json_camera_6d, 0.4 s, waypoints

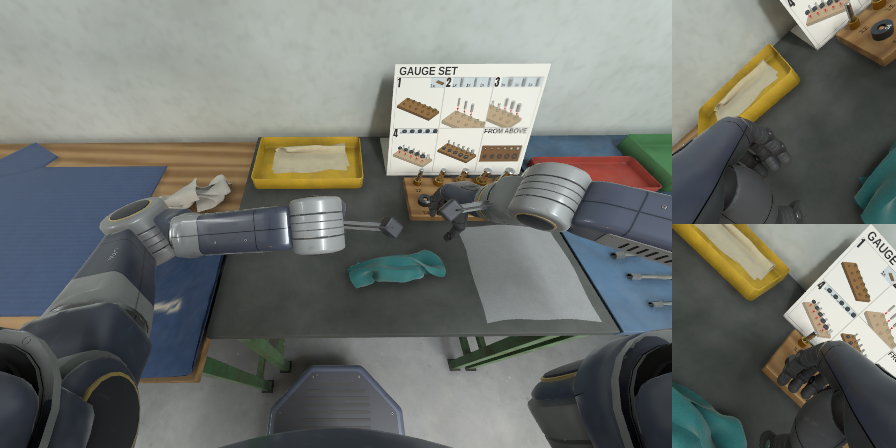R 227 -1 553, 0 58 81, -17 -80 57, 49, tips 15 15 124, 21 79 125, 4 80 125, -13 79 121, -27 82 110. L -3 29 559, 0 58 82, -5 81 -58, 39, tips 15 -21 124, 21 -75 125, 4 -76 125, -13 -75 121, -28 -77 109. Base. Head 0 54. Camera 582, 0 -58 -81
{"right": {"position": [0.227, -0.001, 0.553], "rotation": [-0.985, 0.138, -0.104, -0.172, -0.803, 0.570], "gripper": 0.049, "thumb": [0.015, 0.015, 0.124], "index": [0.021, 0.079, 0.125], "middle": [0.004, 0.080, 0.125], "ring": [-0.013, 0.079, 0.121], "little": [-0.027, 0.082, 0.110]}, "left": {"position": [-0.003, 0.029, 0.559], "rotation": [0.999, 0.042, -0.026, -0.049, 0.815, -0.578], "gripper": 0.039, "thumb": [0.015, -0.021, 0.124], "index": [0.021, -0.075, 0.125], "middle": [0.004, -0.076, 0.125], "ring": [-0.013, -0.075, 0.121], "little": [-0.028, -0.077, 0.109]}, "base": [0.000, 0.000, 0.000], "head": [0.001, 0.950]}

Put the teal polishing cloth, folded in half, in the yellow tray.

{"right": {"position": [0.227, -0.002, 0.553], "rotation": [-0.985, 0.138, -0.104, -0.173, -0.803, 0.570], "gripper": 0.050, "thumb": [0.015, 0.015, 0.124], "index": [0.021, 0.079, 0.125], "middle": [0.004, 0.080, 0.125], "ring": [-0.013, 0.080, 0.121], "little": [-0.027, 0.082, 0.110]}, "left": {"position": [0.043, 0.100, 0.573], "rotation": [0.966, -0.206, 0.154, 0.257, 0.787, -0.560], "gripper": 0.040, "thumb": [0.015, -0.020, 0.124], "index": [0.021, -0.074, 0.125], "middle": [0.004, -0.074, 0.125], "ring": [-0.013, -0.074, 0.121], "little": [-0.028, -0.078, 0.109]}, "base": [0.000, 0.000, 0.000], "head": [0.001, 0.950]}
